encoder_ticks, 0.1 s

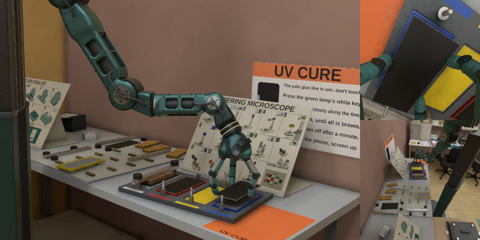R joints 20 26 68 -17 -57 -153, 549 -194 53, 0 1 -100, -74 67 1, 90, tips 0 -56 152, 46 26 153, -45 26 152. Torso joints 761. Base. Camera 237 -1385 467, 13 98 -18, 99 -13 2
2270,2341,2819,1857,1395,311,90,0,-56,152,46,26,153,-45,26,152,761,0,0,2048

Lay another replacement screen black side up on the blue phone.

2270,2343,2774,1847,1438,327,75,0,-50,152,44,22,152,-42,22,152,761,0,0,2048
